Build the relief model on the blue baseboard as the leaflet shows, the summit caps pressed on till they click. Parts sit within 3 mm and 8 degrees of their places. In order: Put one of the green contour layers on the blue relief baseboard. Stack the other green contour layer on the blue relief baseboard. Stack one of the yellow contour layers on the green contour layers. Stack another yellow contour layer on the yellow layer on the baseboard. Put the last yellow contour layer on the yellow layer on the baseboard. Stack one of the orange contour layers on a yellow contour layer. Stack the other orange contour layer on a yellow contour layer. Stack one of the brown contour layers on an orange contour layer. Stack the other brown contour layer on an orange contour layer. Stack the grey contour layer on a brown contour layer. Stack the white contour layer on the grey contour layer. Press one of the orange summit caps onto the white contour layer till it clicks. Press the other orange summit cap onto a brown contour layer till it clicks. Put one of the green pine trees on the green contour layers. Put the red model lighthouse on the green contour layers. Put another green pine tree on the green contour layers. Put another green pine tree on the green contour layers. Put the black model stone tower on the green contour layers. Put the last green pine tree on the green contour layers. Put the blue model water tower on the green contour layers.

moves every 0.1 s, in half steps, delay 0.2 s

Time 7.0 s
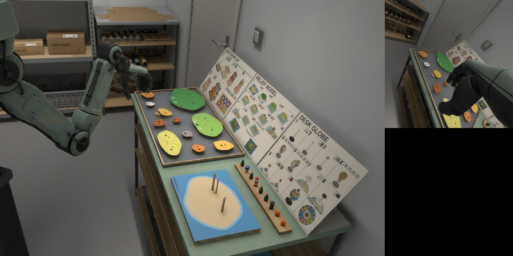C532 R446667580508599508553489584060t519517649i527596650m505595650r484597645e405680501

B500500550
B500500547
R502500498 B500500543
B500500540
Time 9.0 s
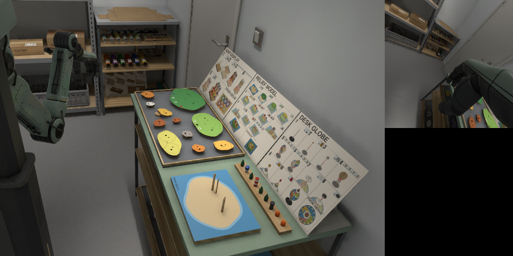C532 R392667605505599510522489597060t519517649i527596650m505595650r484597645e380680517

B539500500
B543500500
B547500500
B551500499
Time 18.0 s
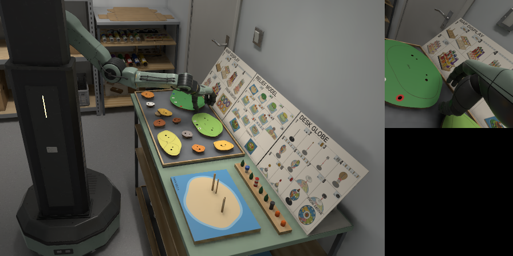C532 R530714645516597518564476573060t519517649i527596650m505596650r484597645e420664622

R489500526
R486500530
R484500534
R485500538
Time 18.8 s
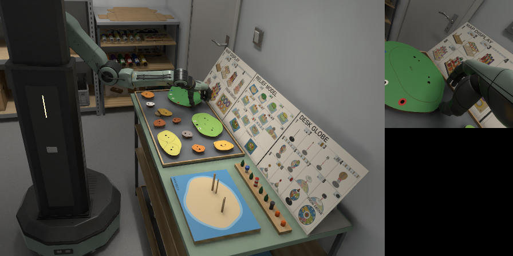C532 R525714659516597518564476573060t519516649i527596650m505596650r484597645e413671629

R485500538
R486502534t501500500
R486500530
R489500526
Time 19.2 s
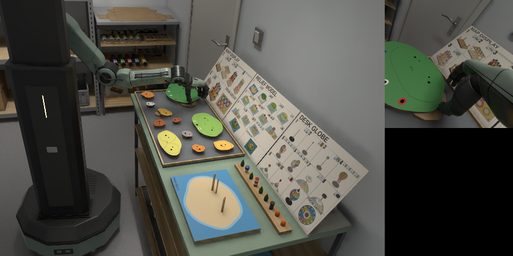C532 R521714667516597518564476573060t519516649i527596650m505596650r484597645e410674632

R490500522t501501500
R492500519
R496500511
hold
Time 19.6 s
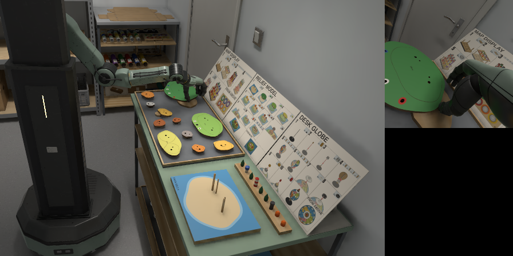C532 R518714672516597518564476573060t519516649i527596650m505596650r484597645e408676634

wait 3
Rt501500500
hold
hold
R492486509494496499500t500504500i500497500m500497500r500496500
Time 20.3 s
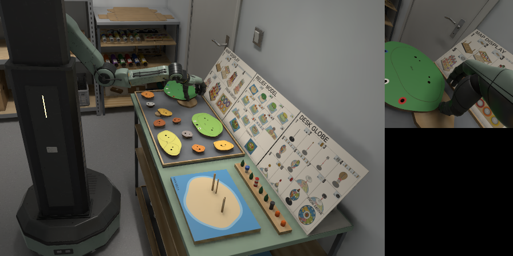C532 R518714673516597518564476573060t519517649i527596650m505596650r484597645e408676635

R485472517488492500500t500507500i500493500m500493500r500493500
R479474527480486500500t500510500i500490500m500490500r500491500
R475484534472482499500t500511500i500489500m500490500r500490500
R473490538469482500500t500510500i500489500m500490500r500489500
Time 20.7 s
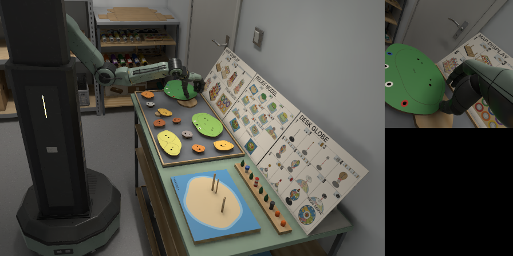C532 R515710676516598510559483579047t520523649i527589650m505589650r484590646e408675637

R473494538469480500500t500508500i500495500m500495500r500495500
R473494536467480500500t500503500i500495500m500495500r500495500
R471494535467480500500t500499500i500499500m499500500
R471492535469480500500t500506498i500495499m500498499
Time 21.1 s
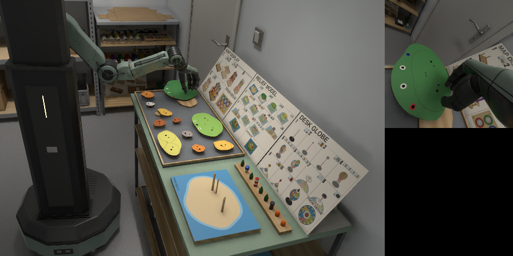C532 R509708684516598488547503588027t520533649i527579650m505579650r484580646e409674645

R471494535469480500500t500501500i500499500m500499500
R471494537469480500500t500502500i500498500
R471494537469480500500t501509498i500495499m500497500
R471496535469482500500t500499500i500501500m500499500
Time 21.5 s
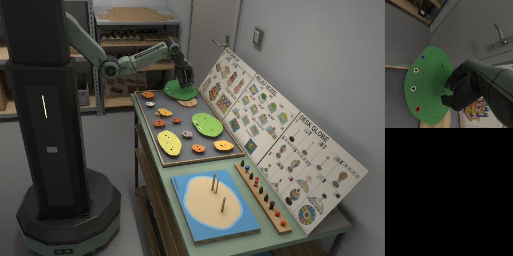C532 R503707691520593468533524591023t520535648i527576650m505578650r484578646e409672654

R471496535470482498500t499497501
R471494535470480498500
R469496535469480500500m500501500
R469496535467480500500
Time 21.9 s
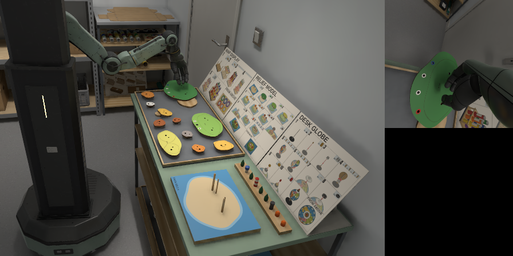C532 R496705698528583451520545587023t519535649i527577650m505577650r484578646e407671663

R469496535467480500500
R469496535469480500500
R469496533470480498500
R469498533470482498500
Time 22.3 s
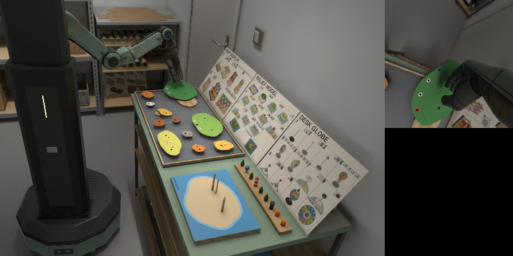C532 R490704705537568437507566575024t519535649i527577650m505577650r484578646e404668672

R469498533469482500500
R469498533469480500500
R469496533469480500500
R469496533469482500500
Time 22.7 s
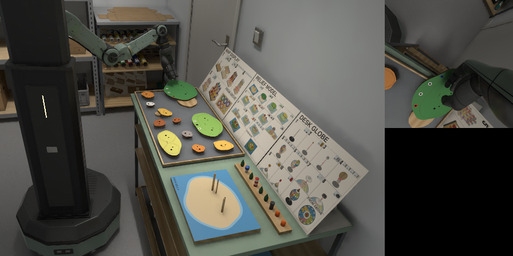C532 R484703712547552429497582558024t519535649i527577650m505577650r484578646e400667681

R467498533470482498500
R468498531470480498500
R470498531469480500500
R470498531469480500500
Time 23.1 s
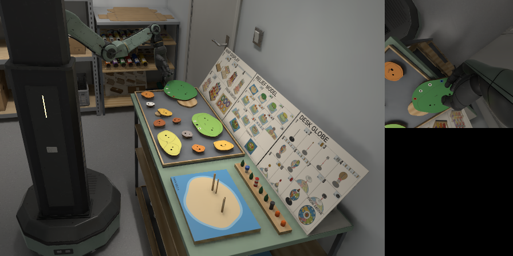C532 R477701718559534426491593536024t519535649i527577650m505577650r484578646e395665688

R470502529472482499500
R478516520480488498500
R488528512490492500500
R495522505
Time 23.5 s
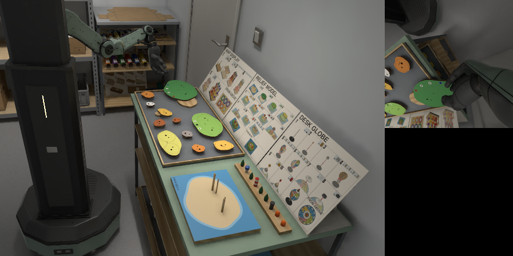C532 R471702725568518429488598514024t519535649i527577650m505577650r484578646e390663694

hold
R500500500500500500500
hold
hold
hold
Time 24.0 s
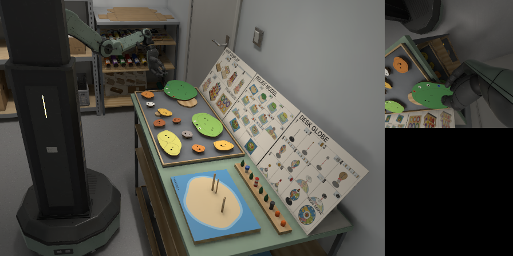C532 R471705725569517430488599512024t519535649i527577650m505577650r484578646e390663695

hold
R500516498
R500532498
R503540496
R505546497
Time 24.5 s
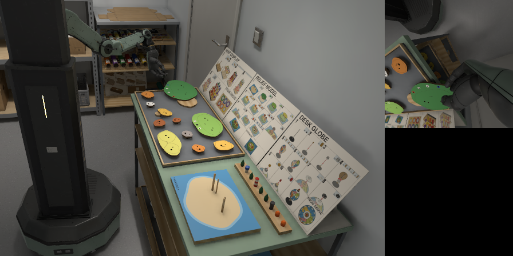C532 R471708725569517430488599512024t519535649i527577650m505577650r484578646e390662695

R505548493
R510544490
R521528477
R533508467
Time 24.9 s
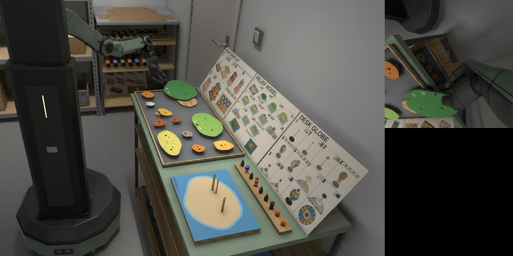C532 R473718723569517430488599512024t519535649i527577650m505577650r484578646e392661696

R535500464
R533500465
R528500469
R525498474
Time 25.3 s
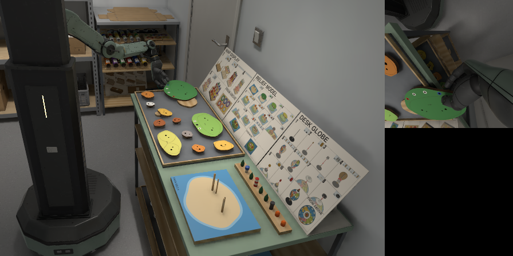C532 R480720716569517430488599512024t519535649i527577650m505577650r484578646e394663691

R520500479
R513500484
R506500491
R502500498
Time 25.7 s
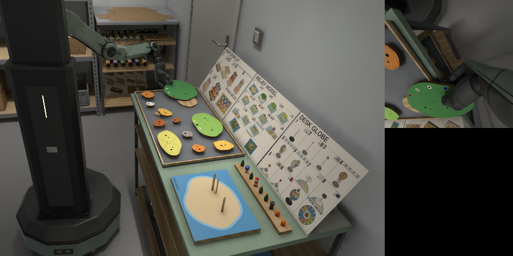C532 R485720711569517430488599512024t519535649i527577650m505577650r484578646e396664688

hold
hold
Rt500502500i500499500m500499500r500498500
Rt500506500i500495500m500496500r500495500
Rm500496500r500495500
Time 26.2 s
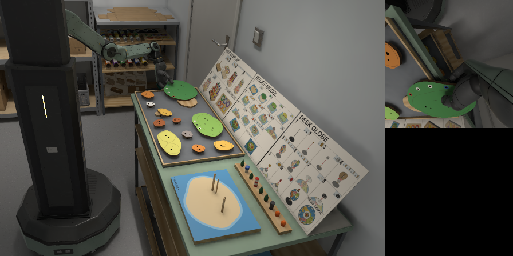C532 R485720711569517430488599512023t519535649i527577650m505577650r484577646e396664688

Rt500505500i500495500m500496500r500495500
Rt500505500i500495500m500496500r500495500
Rt500505500i500495500m500496500r500495500
Rt500505500i500495500m500495500r500499500
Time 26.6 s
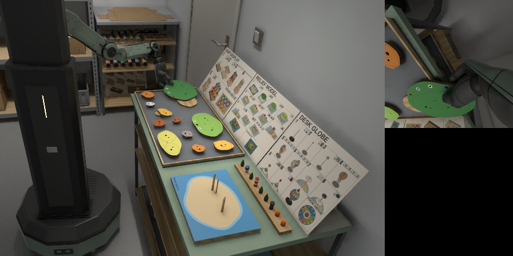C532 R485720711569517430488599512010t519542649i527571650m505572650r484571646e396664688

Rt500500499i500499500m500495500
Rt500503499i500498499m500500499r500498499
Rt501515495i500492497m500498498
Rt503527490i499485494m501495497r500496499
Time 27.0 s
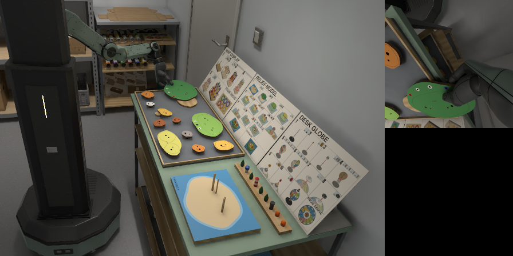C532 R485720711569517430488599512007t519543649i527569650m505569650r484570646e396664688

Rt504533486i499481492m501491496r501495498
R498496500r501494498
R498484500
R500468500t504530486i499480492
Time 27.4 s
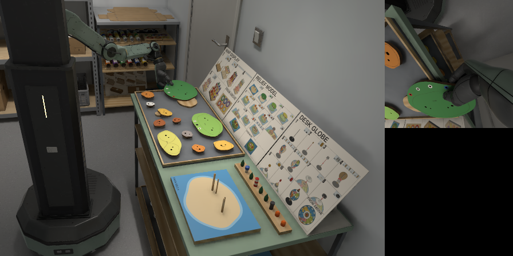C532 R485719711569517430488599512003t519546648i527568650m506569649r484569646e396664688

R500450500
R501438496
R498440477498496498500
R496450457495492495500
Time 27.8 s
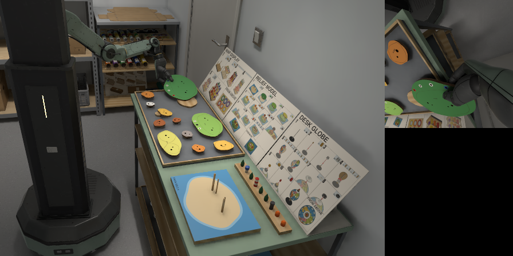C532 R485709711569518430487598513003t520546648i526569650m506568649r484566645e395666687

R495460442493488495500
R496470426491486494500
R494480411489486492500
R494482403489484492500
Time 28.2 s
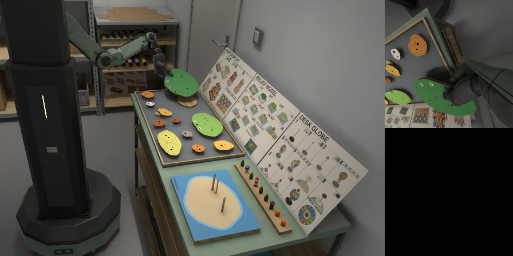C532 R484700699576514437489599509003t520546648i526569650m506567648r484565644e388677676

R493480397489484492500
R493480395489484492500
R493480397489484492500t502531486i501479491r500499500
R493482407489484492500
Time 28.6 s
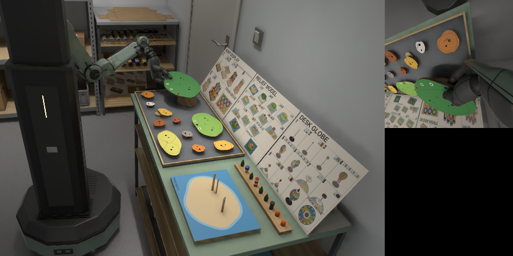C532 R484695676585506447493600501003t520546648i526569650m506567648r484565644e377688658

R495484420491486492500
R496486436493490493500
R497490453495494495500
R497496473
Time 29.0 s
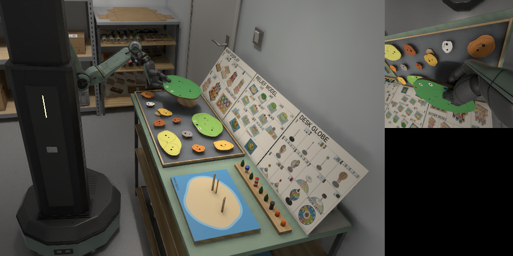C532 R483691658590500457498600495003t521546649i529568650m506567649r484566645e367693646

hold
hold
hold
hold
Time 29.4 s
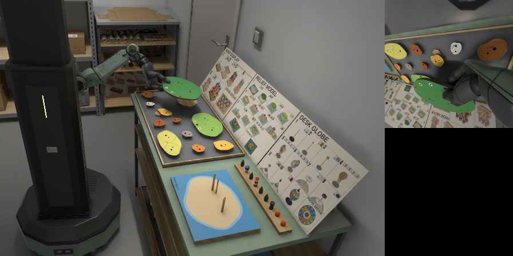C532 R483691655591499458499600494003t521546649i529568650m506567649r484566645e365694644

R500498500
R500490500t501531486i498481492m500494498r500497499e498492500
R500478500e498480500
R500466500e498468500
R498456500e500462500
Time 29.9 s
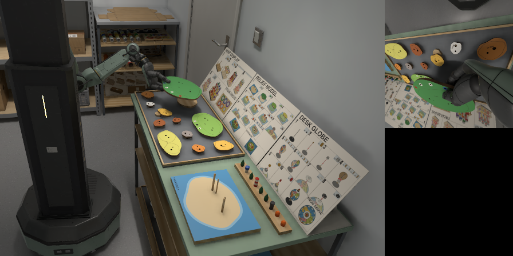C532 R483689655591498458499600494003t521546649i529568650m506568649r484567645e366692644

R498448500e502460500
R500454500e500460500
R500458500e500460500
R500460500e498460500
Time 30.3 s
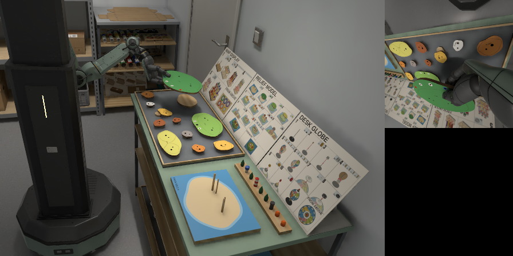C532 R482679655591498458499600494003t521546649i529568650m506568649r484567645e366683645

R500460500e498460500
R500460500e498460500
R500460500e498460500
R500458500e498460500
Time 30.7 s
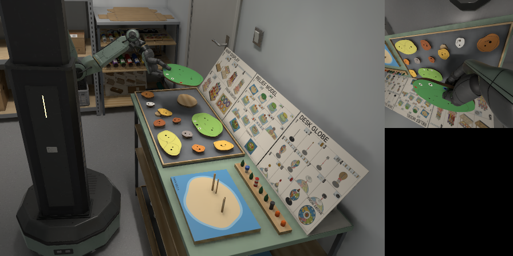C532 R483670655591499458499600494003t521546649i529568650m506568649r484567645e366673645

R500458500e498460500
R500466500e496460497
R500478500e493466497
hold
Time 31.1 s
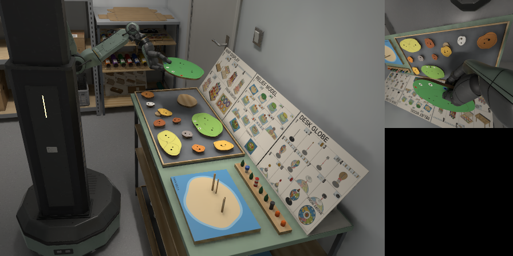C532 R483661655591499458499600494003t521546649i529568650m506568649r484567645e366664645

R498498500t500531486i497480492r500496498
hold
R500496500498498498500
hold
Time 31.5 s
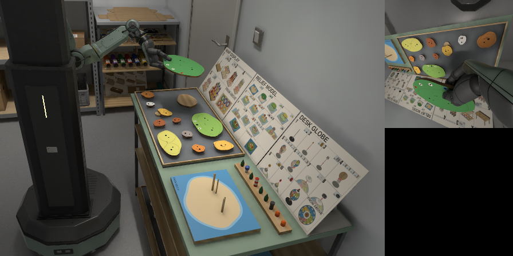C532 R483660655591499458499600494003t521546649i529568650m506568649r484566645e365662644

hold
B496500501
B490500503
B483500505
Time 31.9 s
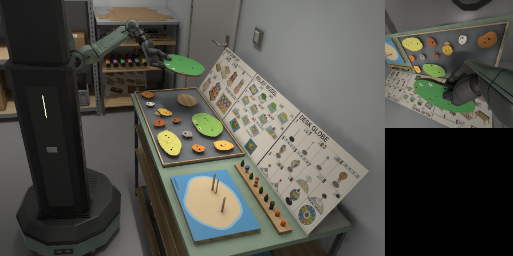C532 R483659655591498458499600493003t521546649i529568650m506567649r484566645e365662643

B477500507
B470500509
B464500511
B459499513
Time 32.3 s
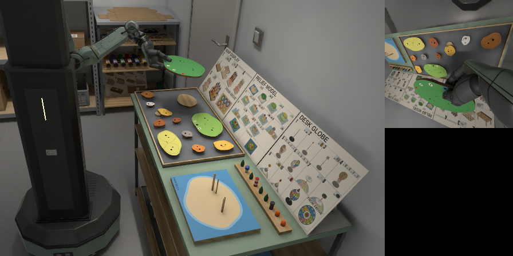C532 R483659649592498460500600493003t521546649i529568650m506567649r484566645e366662634

B454499514
B450499513
B446499514
B443499516
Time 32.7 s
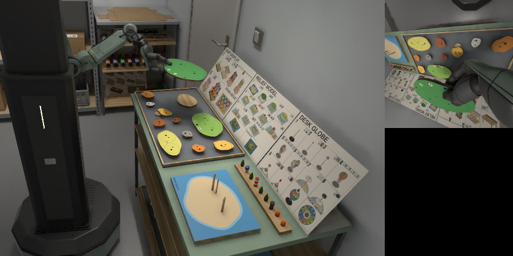C532 R485659635593498464500600493003t521546649i529568650m506567649r484566645e368662614

B440499517
Rt499531486i497480491r501497499 B438499517
B437499517
B438499518
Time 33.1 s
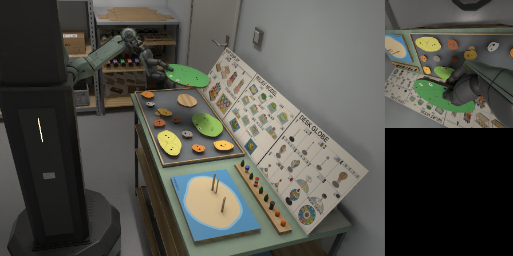C532 R488659617595498469500600493003t521546649i528568650m506567649r484566645e373662589

R500500500500500500500 B438499518
B439499517
B441499517
B444499516
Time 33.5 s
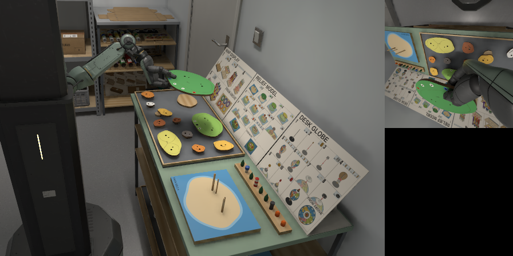C532 R492660596596498474500600494003t518546648i524568650m505568649r484566645e379662563

B447499515
B451499514
B456499512
B461499510
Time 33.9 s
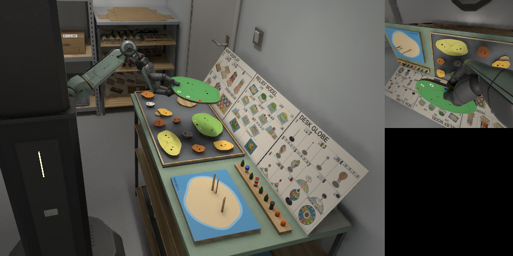C532 R497659579598498479500600494003t518546648i524568650m505568649r484566645e385662541

B467500509
B473500507
B479500506
B485500505
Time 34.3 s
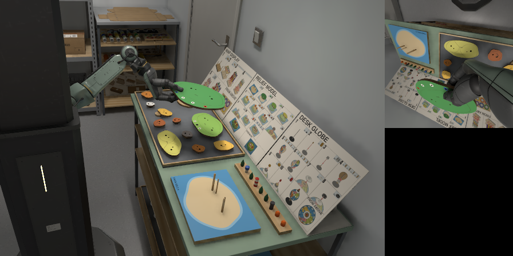C532 R501659567598498482501600494003t518546648i524568650m505568649r484566645e390662527

B492500503
B498500500
B500500492
B500500482
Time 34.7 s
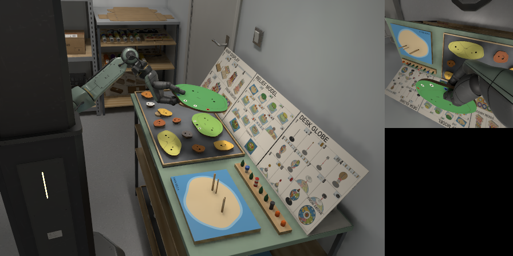C532 R502659563599498483501600494003t518546648i524568650m505568649r484566645e391662523

B500500472
B500500463
B500500455
R500498498 B500500449
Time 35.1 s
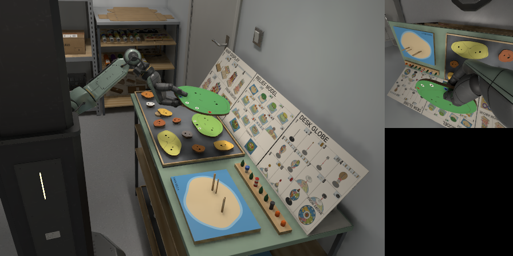C532 R507660556597498476500600494003t518546648i524568650m505568649r484566645e394662522

B500500444
B500500440
B500500438
Rt503531486i502479491r500498499 B500500438
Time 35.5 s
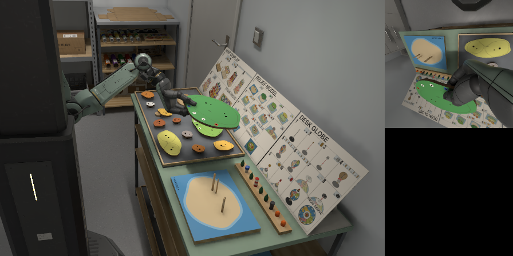C532 R516659535592498461499600494003t518546648i524568650m505568649r484566645e399662520

B500500439
B500500441
B500500446
B500500452
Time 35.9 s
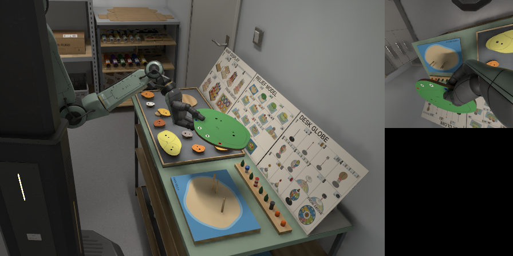C532 R522659508583498444498600494003t518546648i525568650m505568649r484567645e405662517

B500500459
B500500467
R500500502 B500500476
B500500486
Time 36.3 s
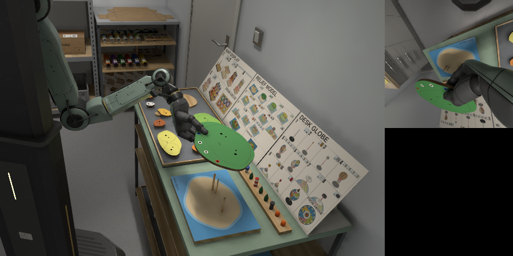C532 R524659489574498433497600494003t518546648i525568650m505568649r484567645e408662514

R499498504
hold
hold
hold
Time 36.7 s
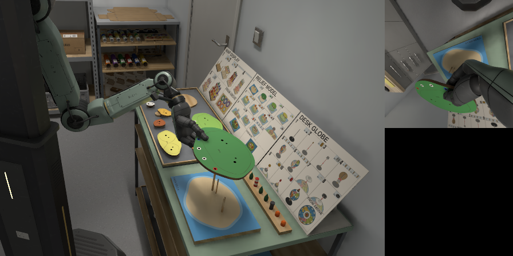C532 R523659484572498430497600494003t518546648i525568650m505568649r484567645e409662513

hold
R500518502
R499538506
R497554507
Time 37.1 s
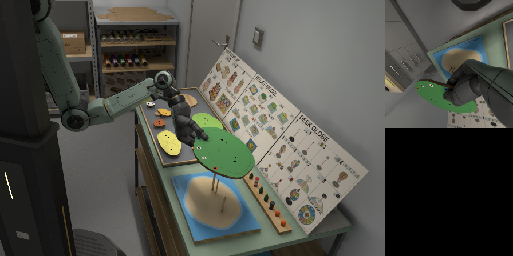C532 R524661484571498430497600494003t518546648i525568650m505568649r484567645e409662513

R496562509
R496574511
R496578511
R498574510
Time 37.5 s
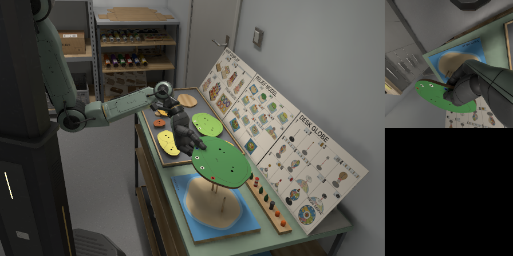C532 R523675486571498430497600494003t518546648i525568650m505568649r484567645e405663513

R498568510
R497556507
R497542506
R497522504
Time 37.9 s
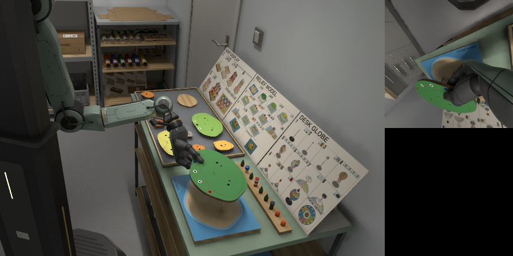C532 R523690488571497430497600494003t518546648i525568650m505568649r484567645e403663513

R498506500
hold
R500498500t504531486r500498500
hold
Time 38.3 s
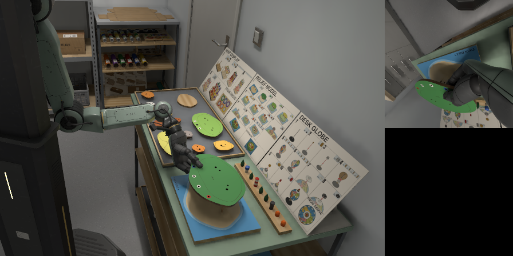C532 R522693489572498430497600494003t518546648i525568650m505568649r484567645e403663513

hold
hold
R500510502497504493500
R502520502494506489500
R504522503494504491500
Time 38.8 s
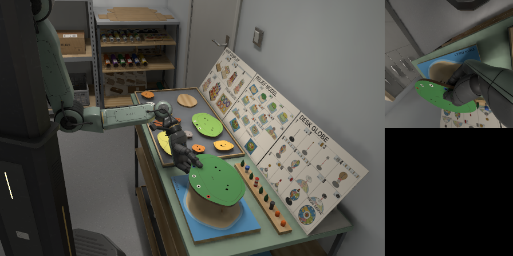C532 R522694489571496429499600494003t519546648i525568650m505568649r484567646e403663513

R502520502497502495500
R500512502498500498500
hold
hold
